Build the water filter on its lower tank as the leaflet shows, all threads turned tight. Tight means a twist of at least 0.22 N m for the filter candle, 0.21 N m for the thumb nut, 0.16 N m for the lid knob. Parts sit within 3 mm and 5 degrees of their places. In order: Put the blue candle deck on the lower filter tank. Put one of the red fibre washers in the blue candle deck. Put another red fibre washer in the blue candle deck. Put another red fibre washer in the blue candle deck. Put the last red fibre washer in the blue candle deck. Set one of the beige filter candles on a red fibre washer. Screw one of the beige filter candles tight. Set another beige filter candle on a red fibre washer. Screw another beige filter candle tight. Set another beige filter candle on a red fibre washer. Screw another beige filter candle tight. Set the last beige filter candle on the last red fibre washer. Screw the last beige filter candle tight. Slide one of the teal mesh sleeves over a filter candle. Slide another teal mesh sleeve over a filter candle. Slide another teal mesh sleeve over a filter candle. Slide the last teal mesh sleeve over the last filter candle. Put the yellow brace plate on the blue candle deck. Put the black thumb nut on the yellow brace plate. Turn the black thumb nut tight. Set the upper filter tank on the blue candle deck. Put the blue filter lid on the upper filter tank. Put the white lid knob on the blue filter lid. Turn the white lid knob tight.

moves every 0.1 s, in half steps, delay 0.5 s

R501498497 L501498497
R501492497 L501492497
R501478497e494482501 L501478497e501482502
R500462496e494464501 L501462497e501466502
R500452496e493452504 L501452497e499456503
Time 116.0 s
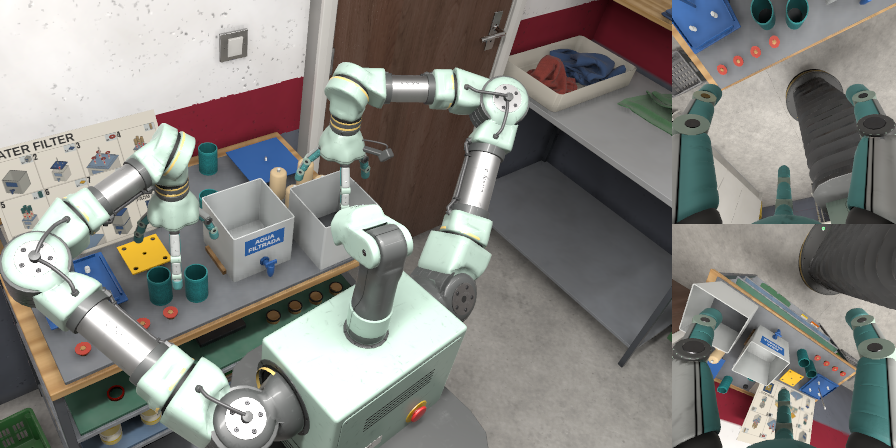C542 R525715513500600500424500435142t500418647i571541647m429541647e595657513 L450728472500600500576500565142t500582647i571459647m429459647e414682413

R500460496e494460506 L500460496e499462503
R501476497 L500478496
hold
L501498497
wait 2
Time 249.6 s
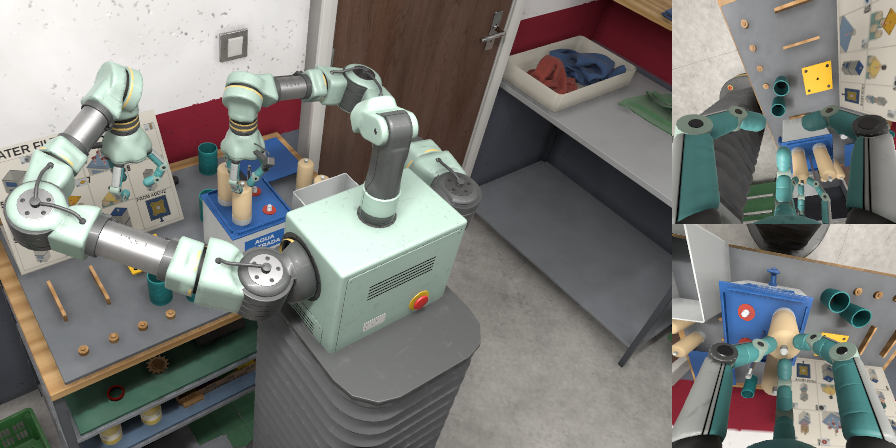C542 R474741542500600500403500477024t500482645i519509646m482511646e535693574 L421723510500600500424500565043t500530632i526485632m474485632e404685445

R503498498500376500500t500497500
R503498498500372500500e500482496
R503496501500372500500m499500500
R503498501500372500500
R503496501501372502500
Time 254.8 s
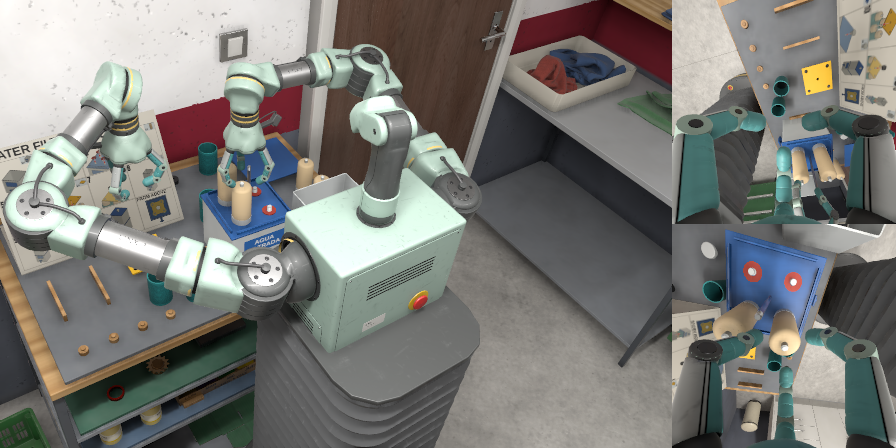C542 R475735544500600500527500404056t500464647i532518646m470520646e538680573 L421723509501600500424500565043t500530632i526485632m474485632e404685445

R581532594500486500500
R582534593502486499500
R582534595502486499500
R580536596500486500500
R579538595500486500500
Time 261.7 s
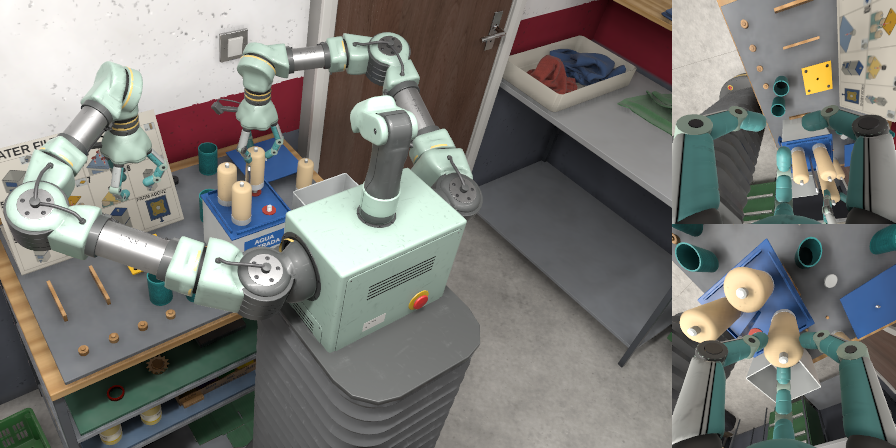C542 R479739568500600500551500586040t500471646i524514646m476514646e549674576 L421723510501600500424500565043t500530632i526485632m474485632e404685445

R506510499
R504510500
R503508501
R502504499
hold
R503498498
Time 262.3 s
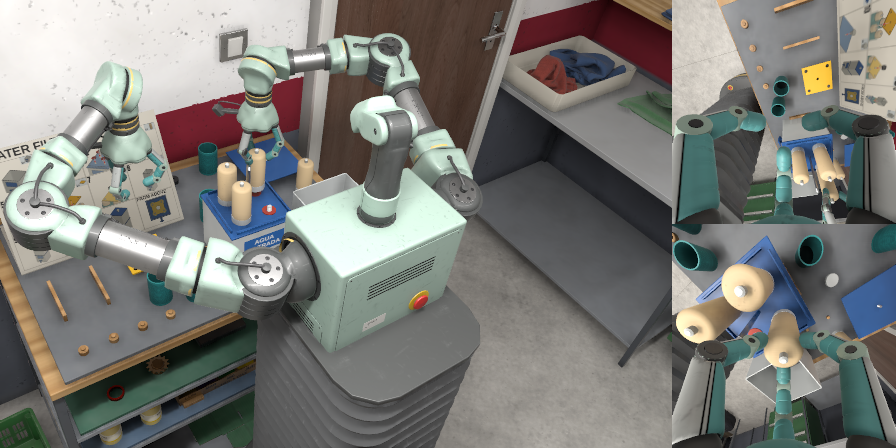C542 R480740568500600500551500586040t500471646i524514646m476514646e550675576 L421723510500600500424500565043t500530632i526485632m474485632e404685445

hold
hold
R504500500
R504504500500504500500
R503504498500526500500
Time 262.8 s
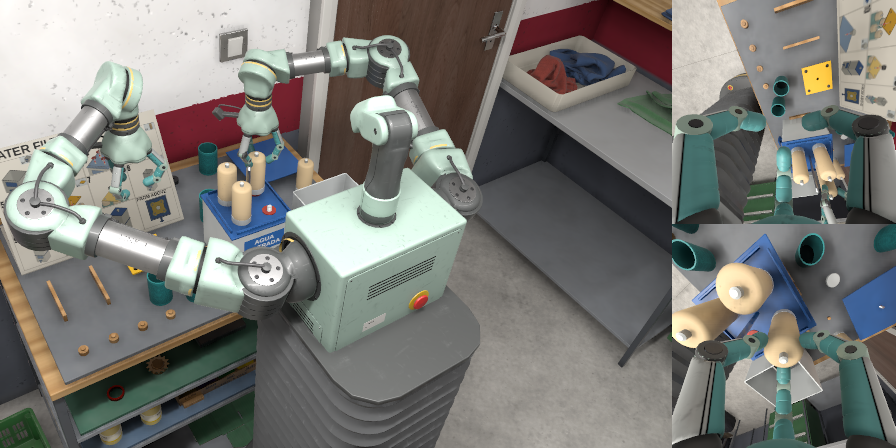C542 R479742568500600500551500586040t500471646i524514646m476514646e550676577 L421723510500600500424500565043t500530632i526485632m474485632e404685445

R503500498500554500500
R505498497498582501500
R505498497498600501500
R503498498500610500500
R503498498499612498500
R503498498500612500500
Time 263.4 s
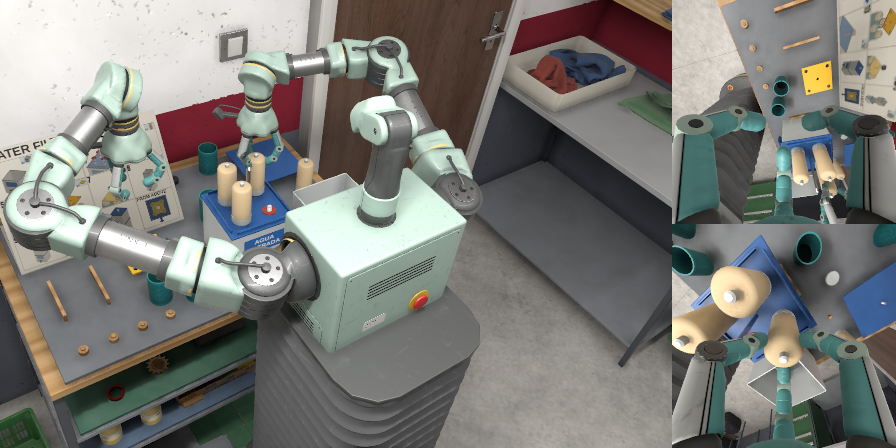C542 R479743568500600501555500584040t500471646i525513646m476514646e549677577 L421723510501600500424500565043t500530632i526485632m474485632e404685444

R503498498500606500500
R503498498500592500500e496520505
R503500498500574500500t500509498i488495496m510492496
R503500498500546500500t500503499i496498499m504497499
R504498500500522500500t500499500i501500500m499500500
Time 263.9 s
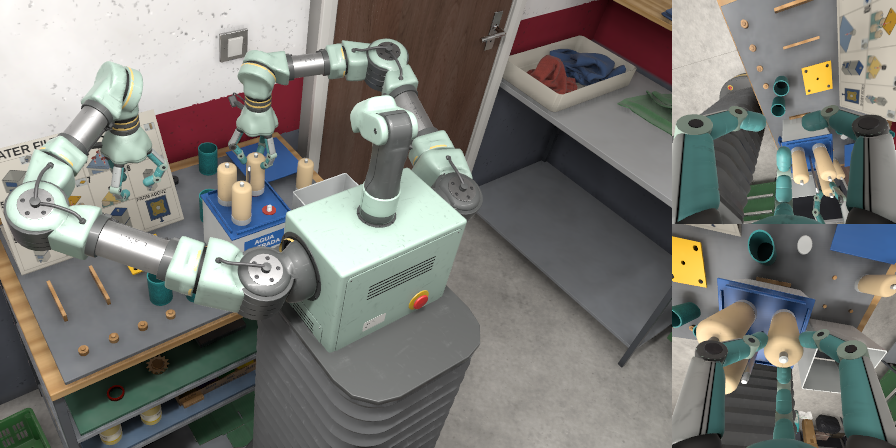C542 R479743568500600500599500517040t500471646i525513646m476514646e549678577 L421723510500600500424500565043t500530632i526485632m474485632e404685444

Rt500498500i502501500m498501500
Rt500497500i503502500m497502500
hold
R502498499500496500500
R502494499500472500500i501502500m498502500
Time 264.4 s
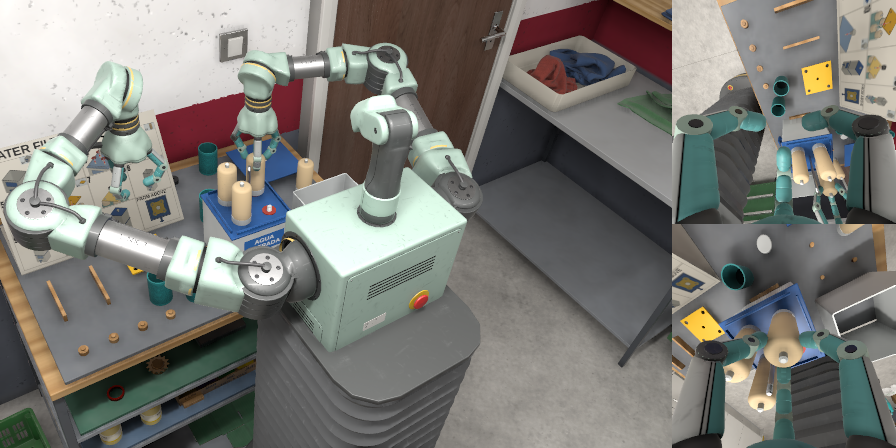C542 R479743568500600500591500459042t500470646i525513646m476514646e549681578 L421723510500600500424500565043t500530632i526485632m474485632e404685444

R503490498500442500500t500499500m498501500
R503484498501410502500m498501500
R504482500501392502500
R504482500500382500500i501501500
R503482501500380500500
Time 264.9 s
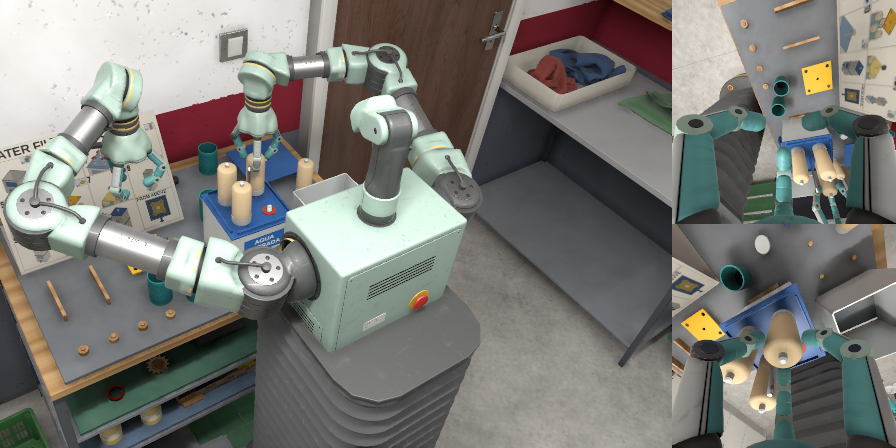C542 R479744568500600500592500460049t500467646i529515646m473516646e549682578 L421723510500600500424500565043t500530632i526485632m474485632e404685445

R503482498500380500500
R502482499500380500500t500504500i497499500m503498500
R503488498500378500500m504498500
R504494500500378500500t500504500i497498500
R503498498500378500500t500503500i497498500m503498500
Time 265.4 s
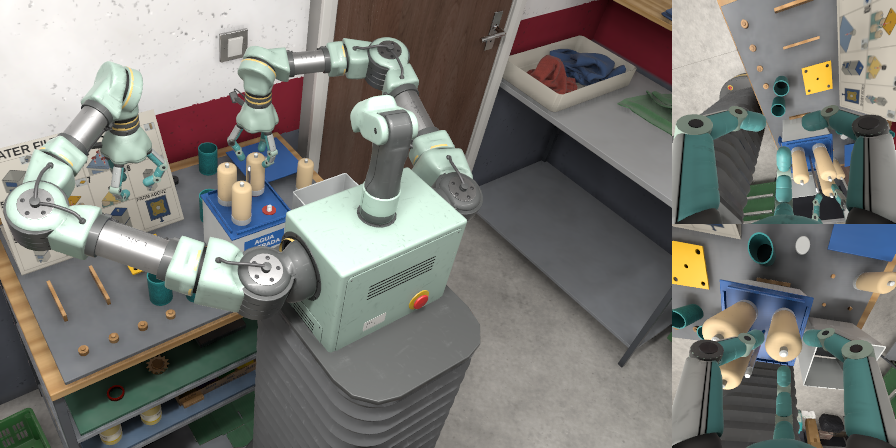C542 R479741568500600500595500532052t500466646i529517646m471517646e550677577 L421723510500600500424500565043t500530632i526485632m474485632e404685444

R503498498500380500500t500501500i499499500m501499500
R503498498498380501500t500505499i494496499m507496498
R504498500498380501500t500501500i499500500m501499500
R503496501500380500500t500506499i493496498m507496498
R503496501501384502500t500499501i501501501m498501501
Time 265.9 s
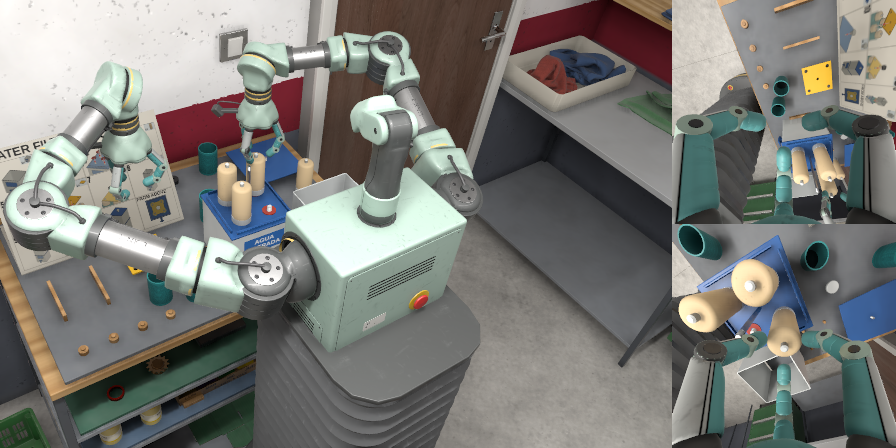C542 R479738568500600500530500595045t500470646i527516646m474515646e549673576 L421723510500600500424500565043t500530632i526485632m474485632e404685445

R503496498500398500500
R503500498500418500500t500502501i499500502m501500502
R503504498500448500500t500505500i497498501
R504508500i496497500m504498500
R504512500t500505500i495497500m505497500
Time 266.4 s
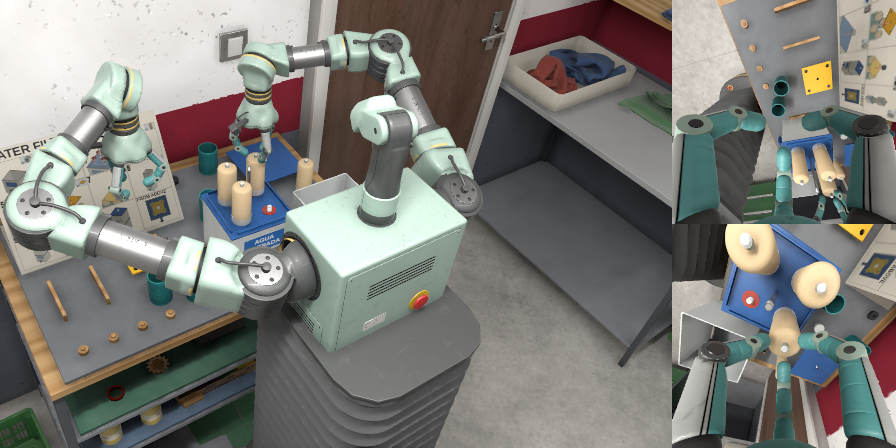C542 R479738568500600500441500581034t500475646i522513645m479512645e549671575 L421723510500600500424500565043t500530632i526485632m474485632e404685445

R504510500500506500500t500502499i496498498m504498498
R502506499500534500500t500506498i492496497m508495497
R503506498500568500500
R503506498500600500500
R505506497498620501500
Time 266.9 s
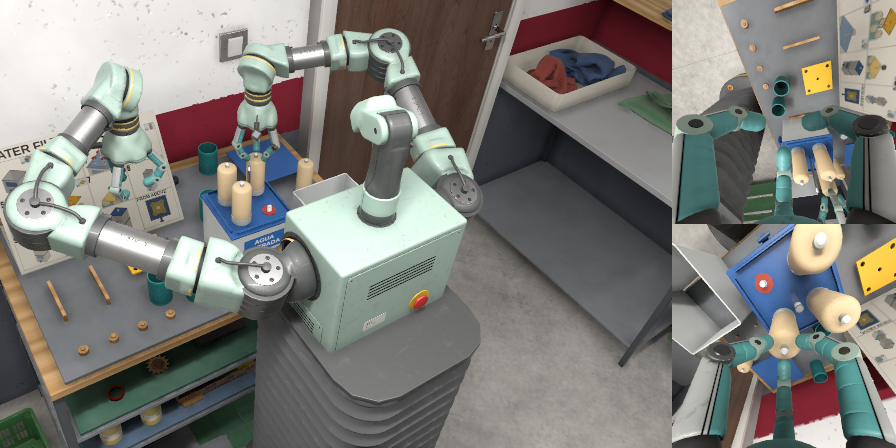C542 R479739568500600500411500545030t500478647i521512647m480512647e549671575 L421723510500600500424500565043t500530632i526485632m474485632e404685445

R506506499497632499500t500503499
R504506500497634499500e497524507
R503506498499636498500
R503506498500636500500
R505506497500636500500
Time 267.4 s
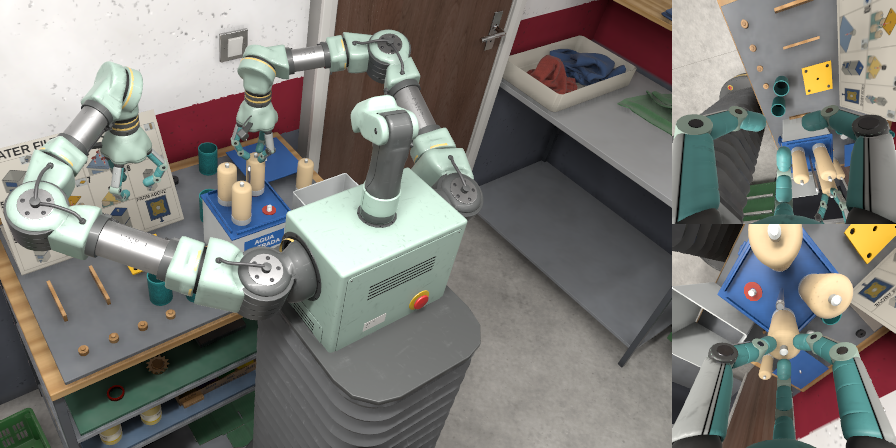C542 R479740568500600501437499578025t500482646i519510646m481511647e549672575 L421723509500600500424500565043t500530632i526485632m474485632e404685445

R503506498498634501500
R503506498497634499500
R503506498497634499500
R503506498500636500500
R503506498500636500500
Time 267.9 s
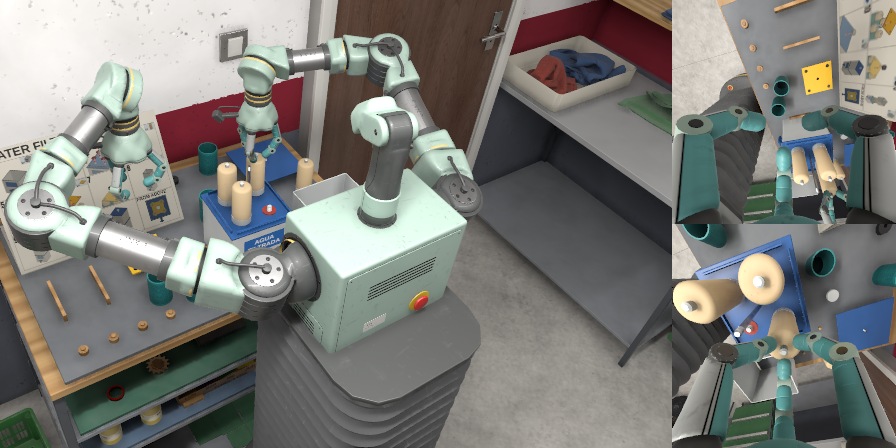C542 R479740568500600501534499594024t500482646i519509646m482511647e549674576 L421723509500600500424500565043t500530632i526485632m474485632e404685445

R503506498500636500500
R503506498499634498500
R503506498500634500500e495530508
R504506500500634500500
R504506500498636501500
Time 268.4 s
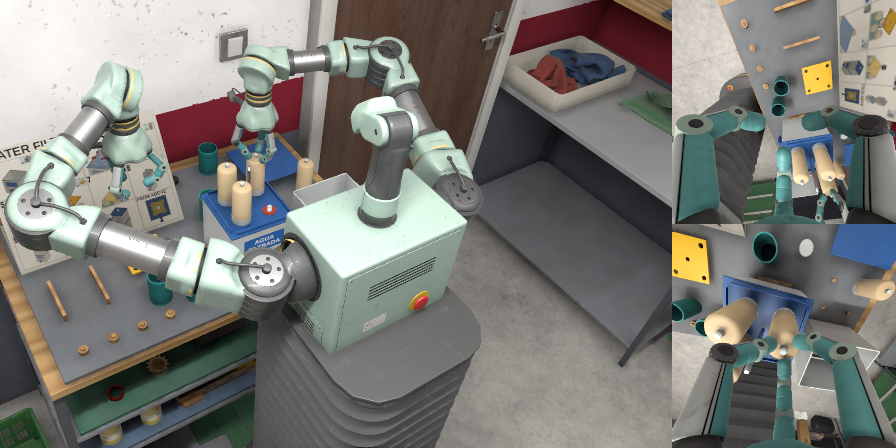C542 R479740568500600500598500519024t500482646i519509646m482511647e549677577 L421723510500600500424500565043t500530632i526485632m474485632e404685445

R504506500498636501500
R504506500498636501500
R504506500499634498500
R504506500499634498500
R504506500499636498500
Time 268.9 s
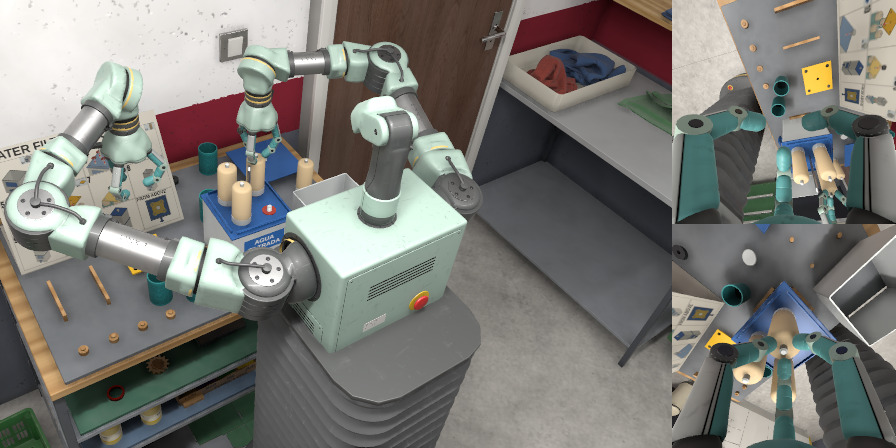C542 R479740568500600501567501426024t500482646i519509646m482511647e549681578 L421723509500600500424500565043t500530632i526485632m474485632e404685445

R504506500500636500500
R504506500500636500500
R504506500500634500500
R504506500499630498500
R506506499497616499500
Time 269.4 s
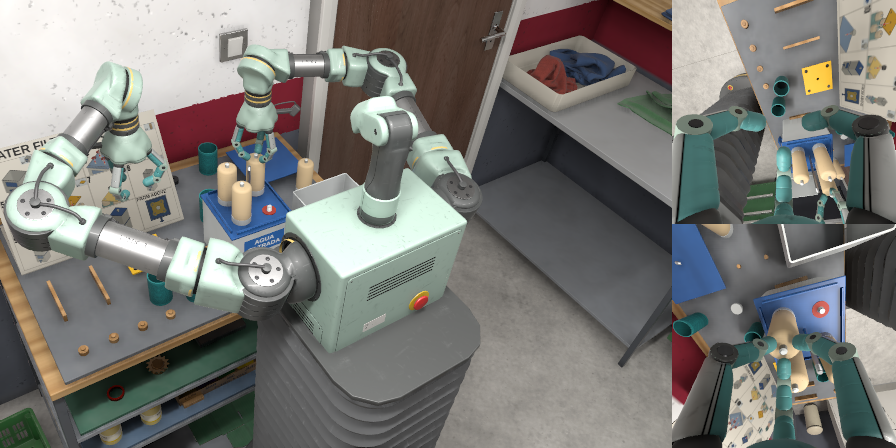C542 R479740568500600500471500404024t500482646i518509646m482510647e549685579 L421723509501600500424500565043t500530632i526485632m474485632e404685445

R506506499497596499500
R506506499500560500500
hold
hold
R506506499499504498500
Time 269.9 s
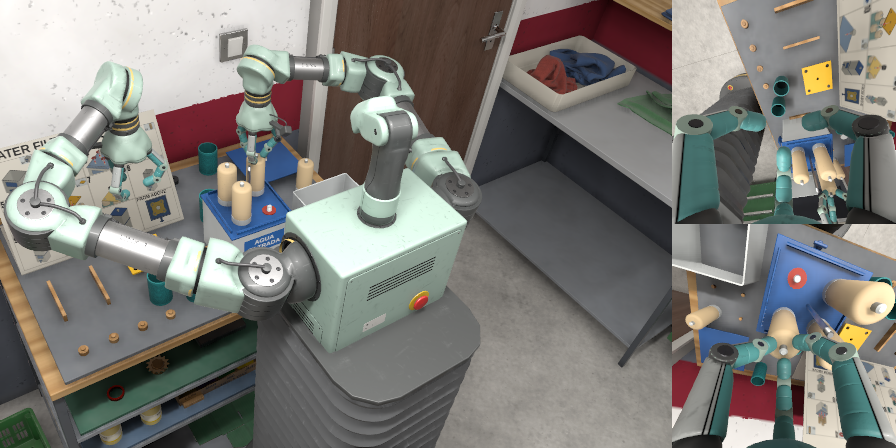C542 R479740568500600500403500474024t500482646i518509646m482510647e548690580 L421723510500600500424500565043t500530632i526485632m474485632e404685445

hold
Rt500502499
R506498499t500499500i497499499m504498498
R506490499499496498500t500494501i502502500m498501499
R506490499500468500500t500490502i506504501m494503500
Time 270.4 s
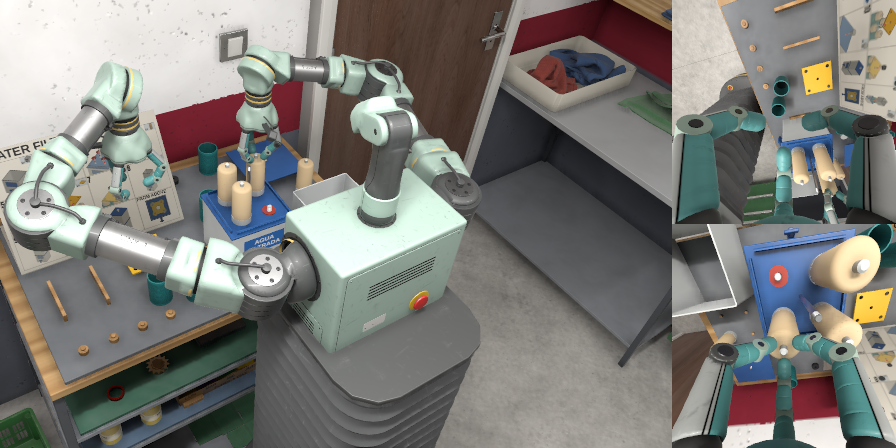C542 R479740568499600501400499508023t500482646i518509646m482511647e548692580 L421723509500600500424500565043t500530632i526485632m474485632e404685445

R503490498500434500500t500491501m492504501
R503494498500400500500m495503501e498486497
R502496499500380500500
R502498499500370500500i501501500
R503498501500368500500
R504498500500368500500
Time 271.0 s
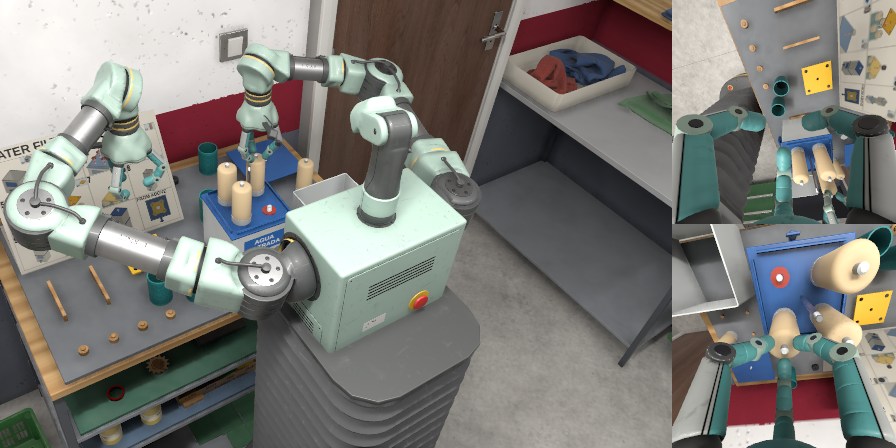C542 R479739568500600500400500503028t500477646i519511646m481511646e548691580 L421723510501600500424500565043t500530632i526485632m474485632e404685445

R504498500500368500500
R503496498498368501500
R503496498498368501500
R503498498500368500500
R503498498501368502500
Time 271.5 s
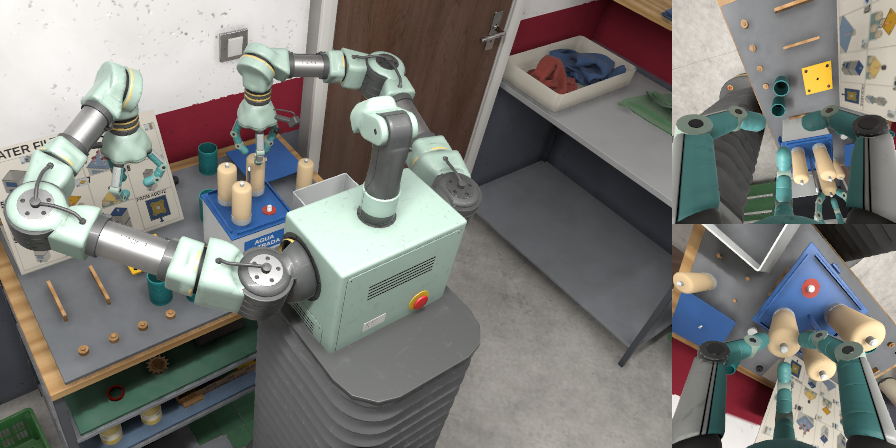C542 R479739568500600500435500424039t500472647i524514647m476514647e548686579 L421723510500600500424500565043t500530632i526485632m474485632e404685444

R503498498501368502500
R504498500500368500500
R504498500500368500500
R503496501500366500500
R503496498498366501500
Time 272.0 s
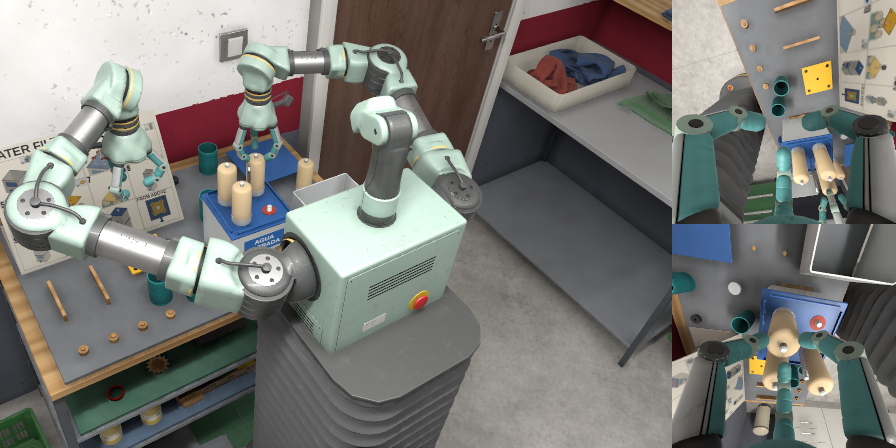C542 R479739568501600500531500405039t500472647i524514647m476514647e549681578 L421723510500600500424500565043t500530632i526485632m474485632e404685445

R502498499500368500500
R503498498500368500500
R504498500501368502500
R504498500498366501500
R504498500500368500500
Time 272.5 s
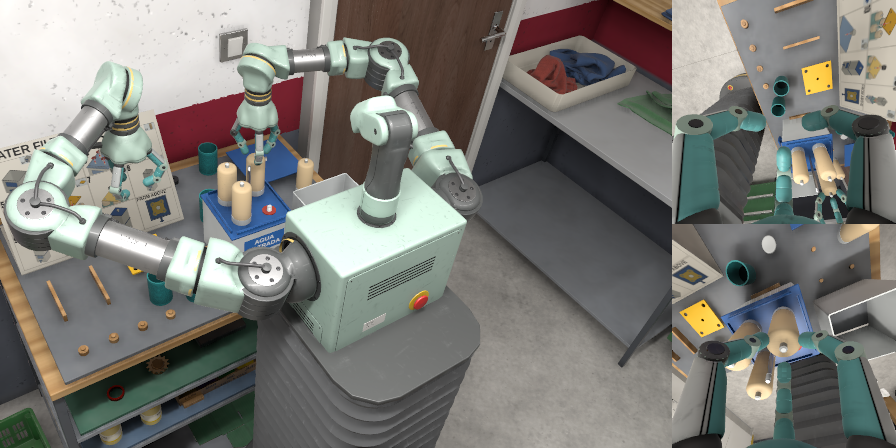C542 R479739568500600500595500468039t500472647i524514647m476514647e549677577 L421723510500600500424500565043t500530632i526485632m474485632e404685445

R503498498500368500500
R503496498500368500500
R502498499500366500500
R503498501500368500500
R504498500500368500500
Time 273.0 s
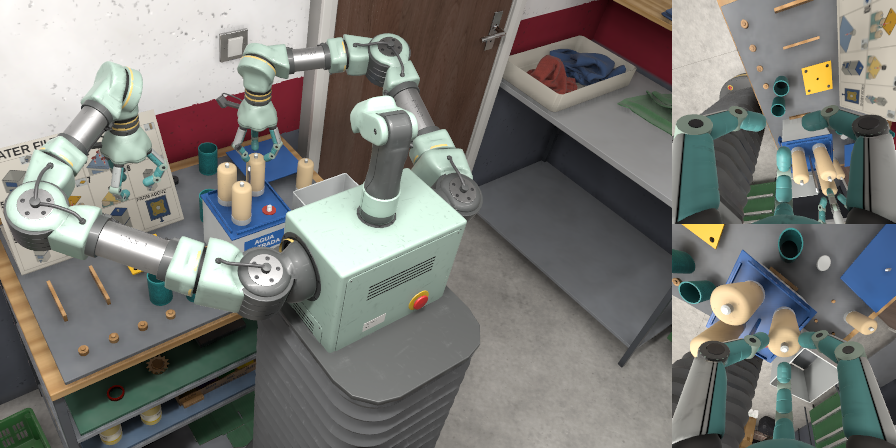C542 R479739568500600500576500565039t500472647i524514647m476514647e550674576 L421723510501600500424500565043t500530632i526485632m474485632e404685445

R504496500498372501500
R503498498498386501500
R503498498500408500500t500504500i496498500m504497500
R503502498500442500500t500505500i495497500
R503506498t500505500i495497500m505497500
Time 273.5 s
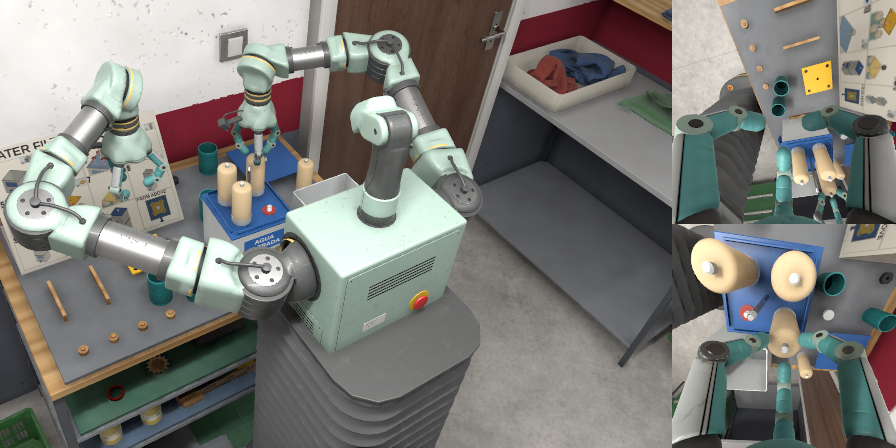C542 R479739568500600500474500596039t500472647i524514647m476514647e549672575 L421723510500600500424500565043t500530632i526485632m474485632e404685445

R503510501t500505500i495497500m505497500
R503510501501506502500t500501500i497499499m502499499
R504508500500534500500t500505498i493496497m507496497
R503506498500568500500i493496496
R504506500499600498500e494520506
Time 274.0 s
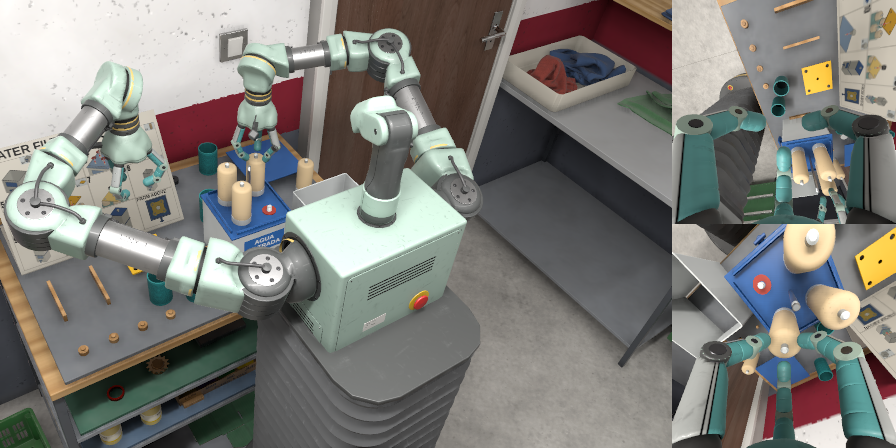C542 R479739568500600500412500548034t500475647i521512647m479512647e549671574 L421723510500600500424500565043t500530632i526485632m474485632e404685445

R506506499499620498500
R506506499498632501500
R505506497498634501500
R505506497498636501500
R505506497499634498500
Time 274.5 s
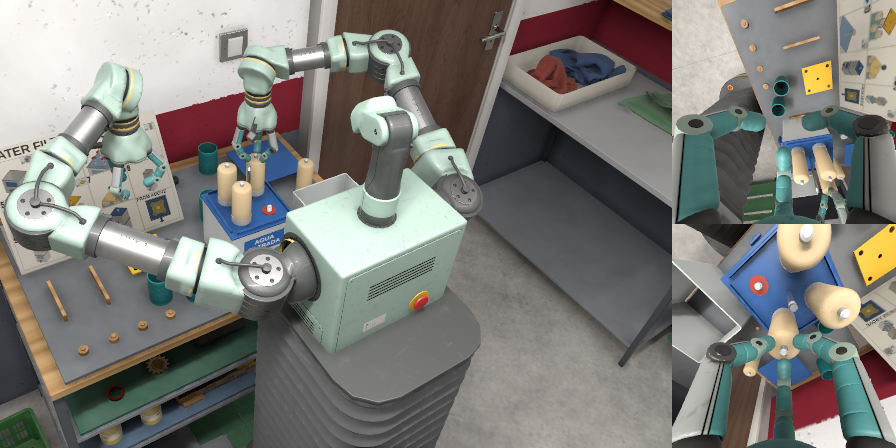C542 R479740568500600500416500555026t500480646i519509647m482511646e549672575 L421723509500600500424500565043t500530632i526485632m474485632e404685445

R505506497499636498500
R504506495497636499500
R505506497498636501500
R505506497498634501500
R502506496500634500500
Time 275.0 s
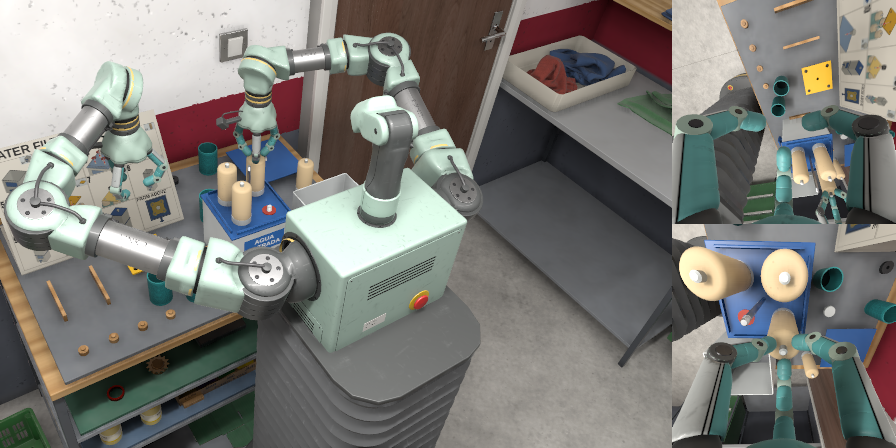C542 R479740568499600501504500600024t500481645i518508646m482511646e549674576 L421723510500600500424500565043t500530632i526485632m474485632e404685445

R502506496499634498500
R502506496499636498500
R503506498498636501500e495530508
R503506498498636501500
R502506499498634501500
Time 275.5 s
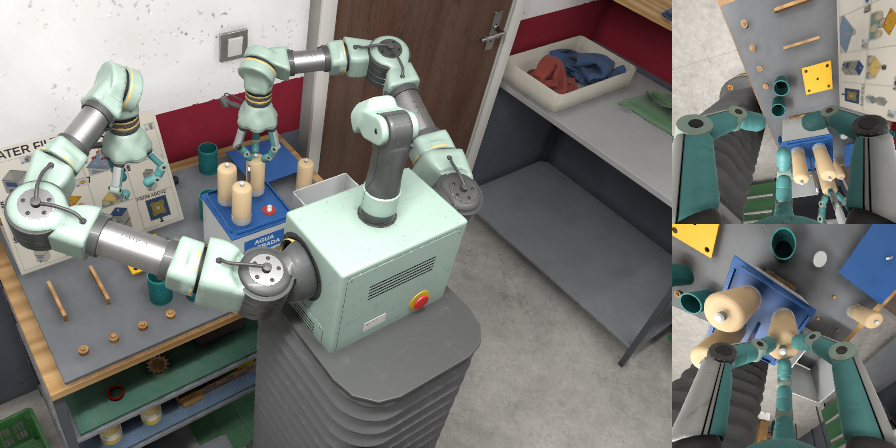C542 R479740568500600500588500548024t500481645i518508645m482511646e550676577 L421723510500600500424500565043t500530632i526485632m474485632e404685445

R502506499500634500500i493499498
R502506499500634500500
R502506499500636500500
R503506501500636500500
R503506501500636500500
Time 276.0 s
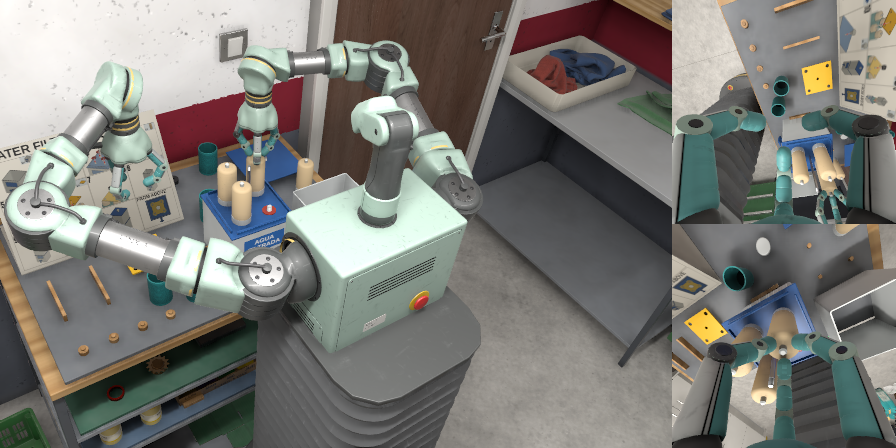C542 R479740568500600500586500450023t500481645i518508645m482511646e549680578 L421723509500600500424500565043t500530632i526485632m474485632e404685445

R503506501500636500500
R504506500500636500500e494538506
R505506501498634501500
R505506501498634501500
R505506501499632498500
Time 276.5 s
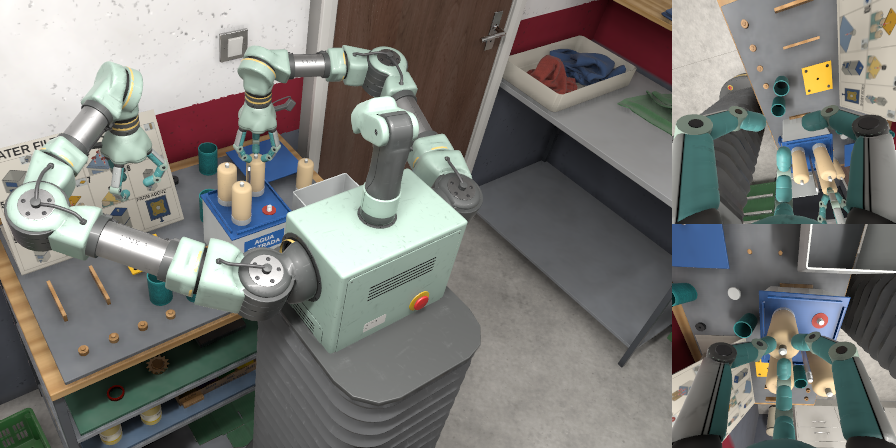C542 R479741568500600500501500400023t500481645i518508645m482510646e549684579 L421723509500600500424500565043t500530632i526485632m474485632e404685445

R504506500499616498500
R504506500499596498500
R506506499500560500500
hold
hold
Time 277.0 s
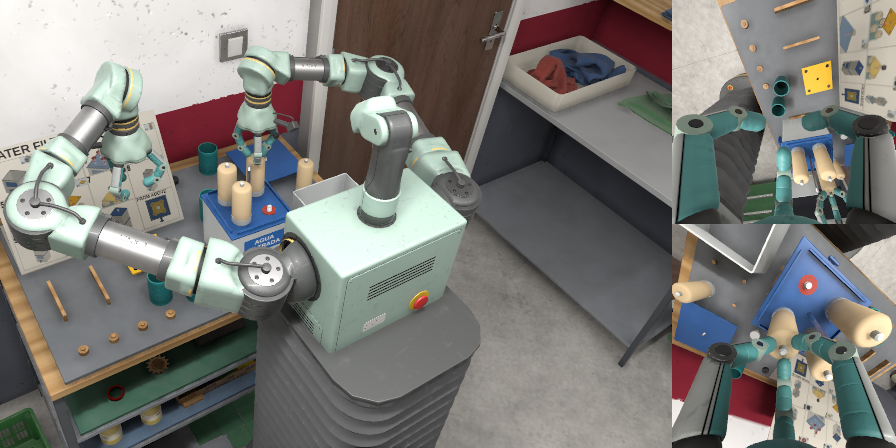C542 R479741568499600500415499447023t500482645i518508645m482510646e549690580 L421723510500600500424500565043t500530632i526485632m474485632e404685445

hold
R506498499
R506490499499496498500t500498500i497500499m503498498
R506488499499470498500t500494501i502503500m498501499
R504490500500436500500t500490502i508505502m493504501
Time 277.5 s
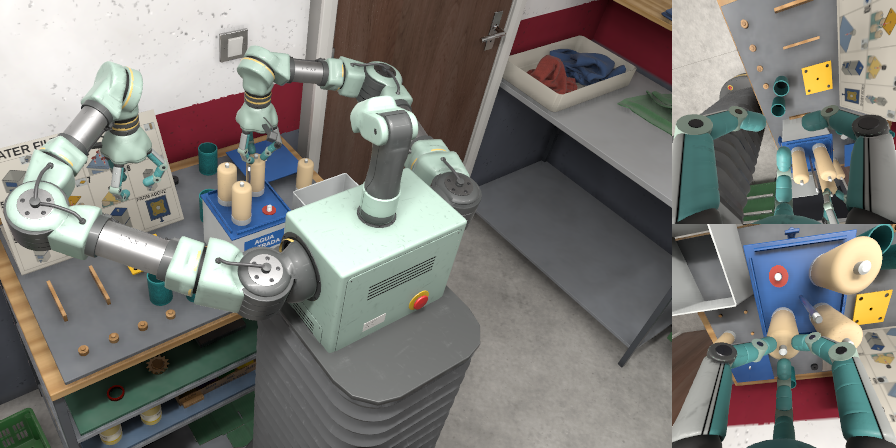C542 R479741568499600501400499507023t500482645i518508646m482511646e548694580 L421723510500600500424500565043t500530632i526485632m474485632e404685445

R504494500500402500500
R504496500500382500500
R504496500500370500500
R502498499500368500500i501501500
R502498499500368500500
R503498498500368500500
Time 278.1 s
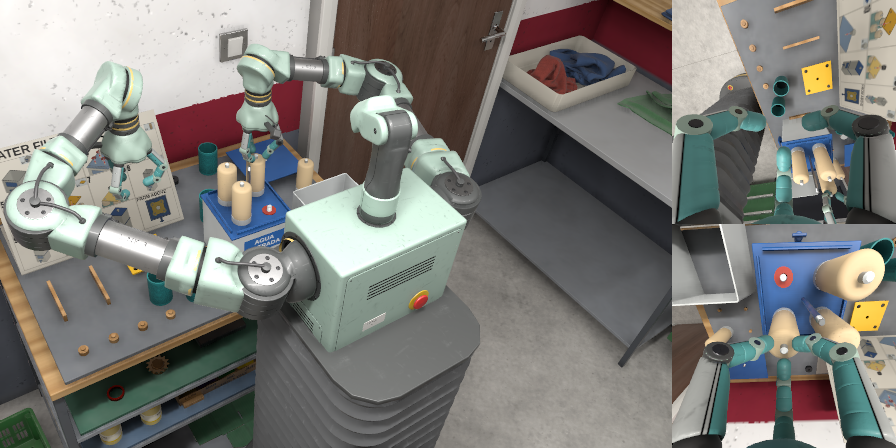C542 R479740568500600500400500497025t500478645i517509645m483510645e548692580 L421723510500600500424500565043t500530632i526485632m474485632e404685445

R504496500500368500500
R504498500500366500500
R504498500500368500500
R503498498500368500500
R503498498500368500500
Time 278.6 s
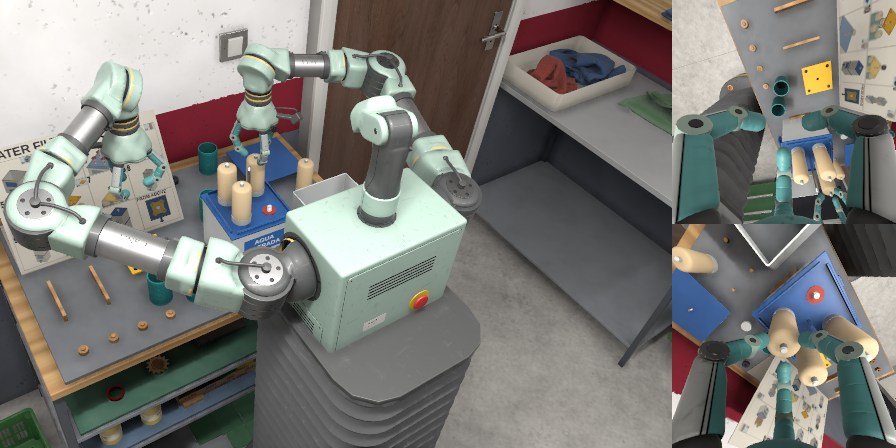C542 R479739568500600500451500413039t500472647i524514647m476514647e549686579 L421723510500600500424500565043t500530632i526485632m474485632e404685444

R502498499498366501500
R503498498498366501500
R503496501500368500500
R504496500501368502500
R504498500501368502500e496496498
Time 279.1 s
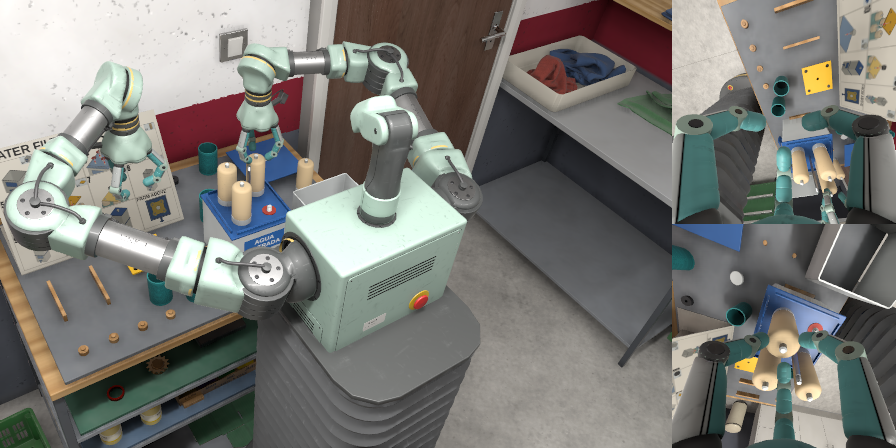C542 R479739568500600500541500409039t500472647i524514647m476514647e549681578 L421723510500600500424500565043t500530632i526485632m474485632e404685445

R503498498500368500500
R503498498500368500500
R502498499500368500500
R503498498498366501500
R504498500500366500500
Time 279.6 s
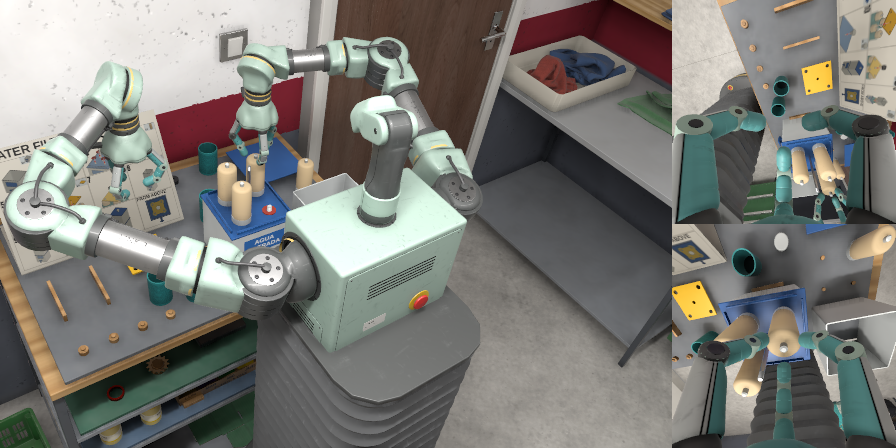C542 R479739568500600500600500498039t500472647i524514647m476514647e549677577 L421723510500600500424500565043t500530632i526485632m474485632e404685445

R504496500500368500500
R504496500500368500500
R502498499500368500500
R502498499500368500500
R503498498500372500500
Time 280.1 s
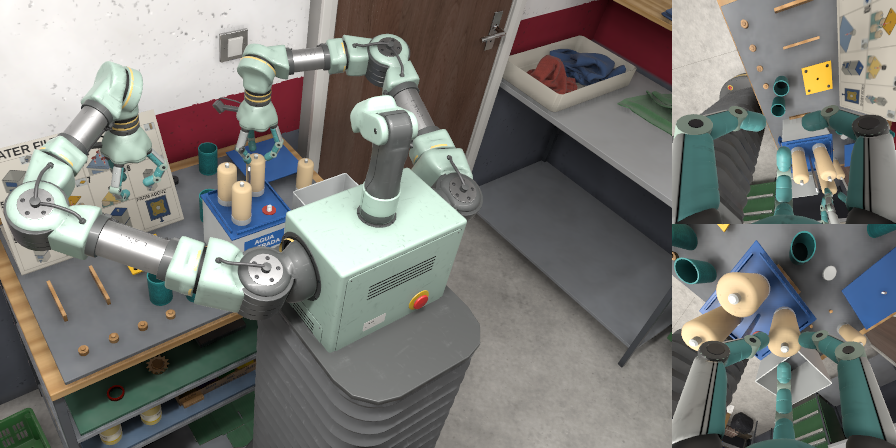C542 R479739568500600500553500585039t500472647i524514647m476514647e549675576 L421723510500600500424500565043t500530632i526485632m474485632e404685445

R504496500498386501500
R504498500498408501500t500505500i496497500m504498500
R504502500500442500500i495497500m504497500
R503508498t500505500i495497500m504497500
R503510498t500505500i495497500m504497500
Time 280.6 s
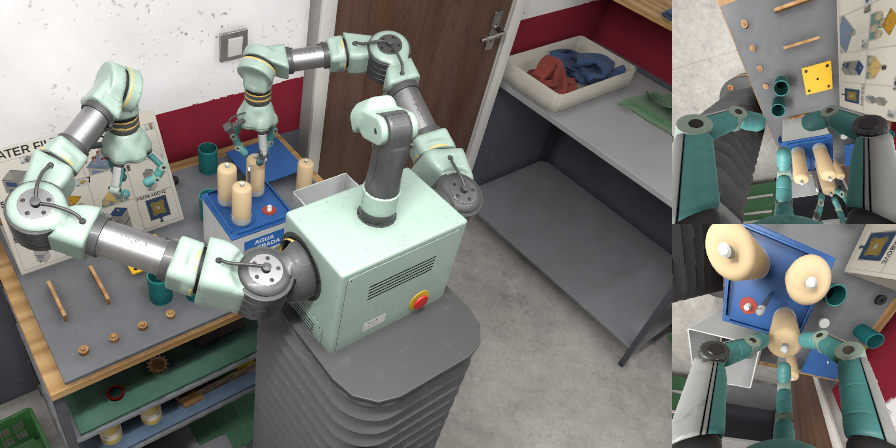C542 R479739568500600500464500593039t500472647i524514647m476514647e549672575 L421723510500600500424500565043t500530632i526485632m474485632e404685445

R502510499500506500500t500502499i497498499m503499499
R503506501500534500500t500506498i492496497m508496497
R504506500500568500500
R504506500500600500500
R506506499498620501500i492498497
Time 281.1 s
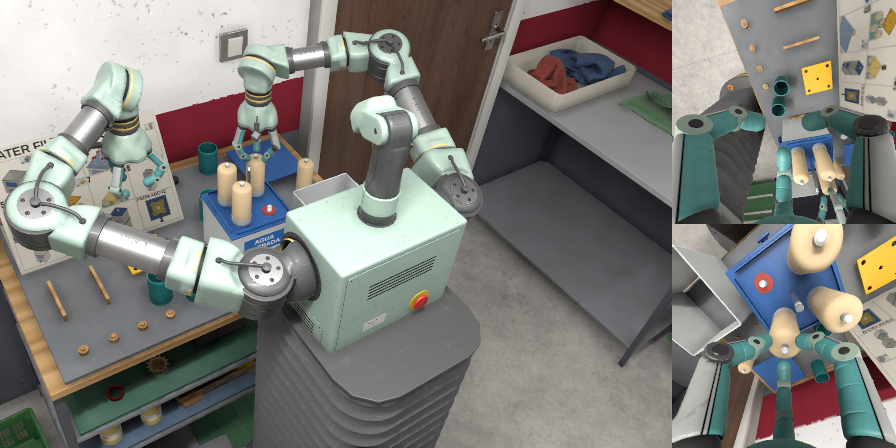C542 R479740568500600500411500545030t500477647i520511647m480512647e549672575 L421723510500600500424500565043t500530632i526485632m474485632e404685445

R506506499498630501500
R506506499497634499500
R506506499499636498500e494524506
R505506497499636498500
R505506497499636498500
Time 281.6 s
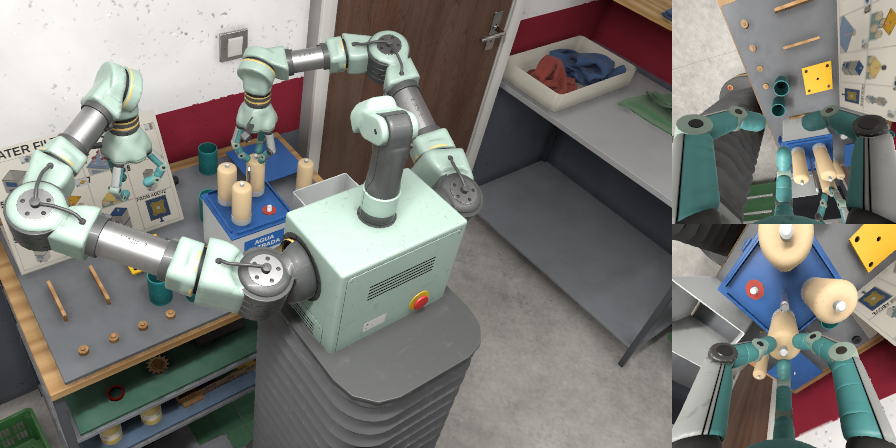C542 R479741568500600501430499572025t500482646i519509647m481511647e549672575 L421723509500600500424500565043t500530632i526485632m474485632e404685445

R505506497497636499500
R505506497498636501500
R505506497500634500500
R505506497499634498500
R503506498497634499500
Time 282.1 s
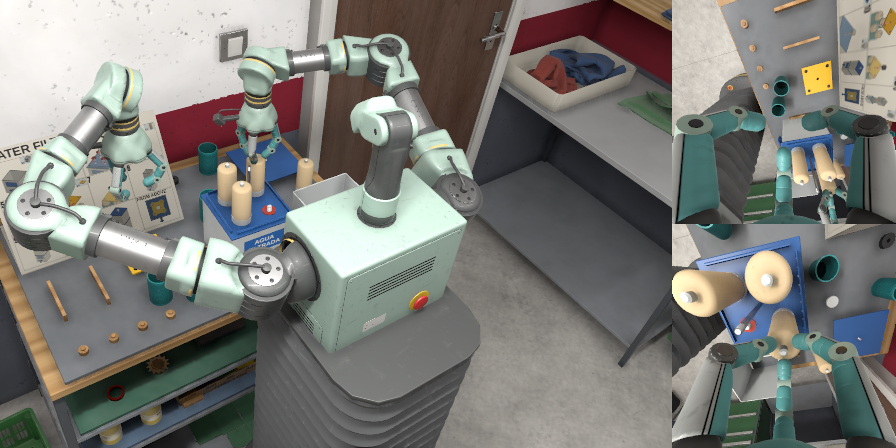C542 R479741568500600501524499597024t500482645i519508646m481511646e549675576 L421723510500600500424500565043t500530632i526485632m474485632e404685445

R503506498497636499500
R503506498500636500500
R503506498500636500500
R503506498500634500500
R503506498498634501500e494536509
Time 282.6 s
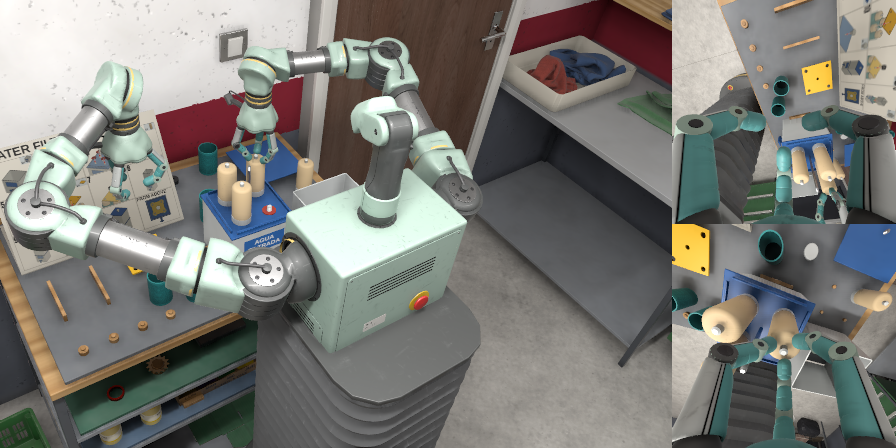C542 R479741568500600501596500529024t500482645i519508646m482511646e549678577 L421723510500600500424500565043t500530632i526485632m474485632e404685445

R504506500498634501500
R504506500498636501500
R504506500499636498500
R504506500499636498500
R504506500499636498500
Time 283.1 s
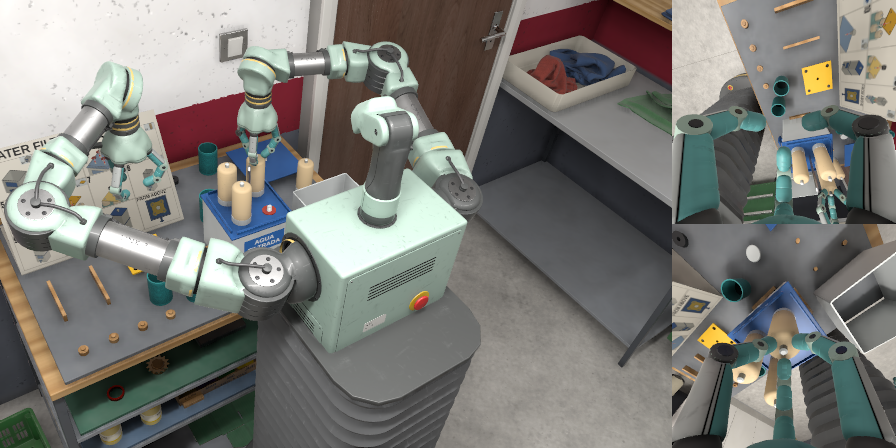C542 R479741568500600501574500433024t500482645i519508646m482511646e549681578 L421723509500600500424500565043t500530632i526485632m474485632e404685445

R504506500500636500500
R504506500500634500500
R504506500500634500500
R504506500500630500500
R504506500500616500500
